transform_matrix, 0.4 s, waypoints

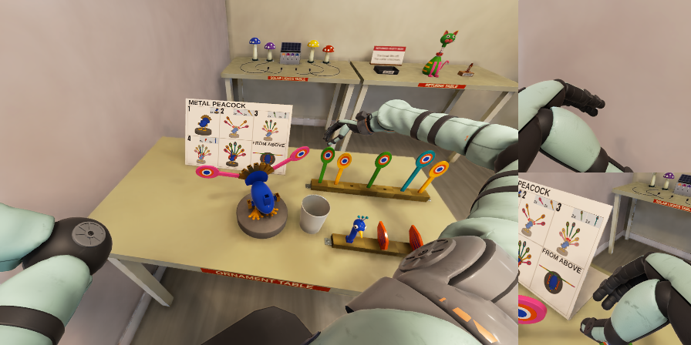R 473 -537 262, 23 58 -78, 92 -40 -3, 21, tips 13 23 104, 18 56 105, 3 56 105. L 408 446 571, 94 29 -20, 32 -93 17, 81, tips 13 10 103, 18 -89 104, 3 -89 105. Base. Head -28 43. Camera 66 -42 655, 65 -34 -68, -47 -88 0
right matrix: 0.328 0.916 0.230 0.473 0.710 -0.400 0.579 -0.537 0.623 -0.027 -0.782 0.262; gripper: 0.021; thumb: 0.013 0.023 0.104; index: 0.018 0.056 0.105; middle: 0.003 0.056 0.105
left matrix: 0.133 0.320 0.938 0.408 0.225 -0.932 0.286 0.446 0.965 0.173 -0.196 0.571; gripper: 0.081; thumb: 0.013 0.010 0.103; index: 0.018 -0.089 0.104; middle: 0.003 -0.089 0.105
base: 0.000 0.000 0.000
head: -0.490 0.744

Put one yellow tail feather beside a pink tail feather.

right matrix: 0.495 0.842 0.214 0.445 0.758 -0.539 0.368 -0.596 0.426 -0.020 -0.905 0.236; middle: 0.003 0.055 0.105
left matrix: 0.133 0.320 0.938 0.408 0.226 -0.931 0.285 0.447 0.965 0.174 -0.196 0.570
